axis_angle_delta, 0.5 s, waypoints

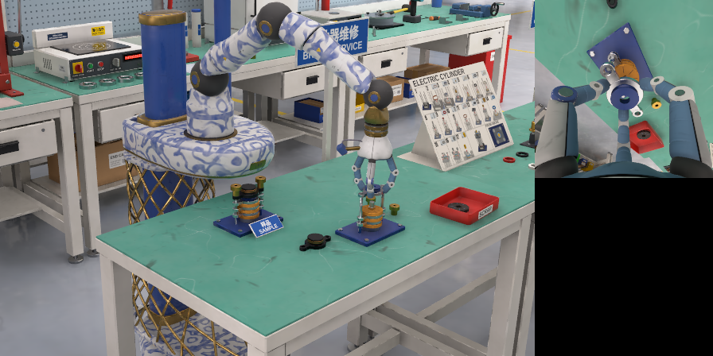R 603 97 125, 0 0 -100, -51 86 0, 48, tips 0 -31 146, 29 16 146, -29 16 146. Base. Camera 1769 -1375 848, -68 64 -35, 68 73 1

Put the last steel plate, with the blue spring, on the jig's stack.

position: 0.0 0.0 -3.2; rotation: 0.47 0.62 0.62 0.1; gripper: 3.4; thumb: 0.0 1.8 -0.7; index: -2.7 -1.3 -1.1; middle: 2.7 -1.3 -1.2
base: 0.0 -0.1 0.0
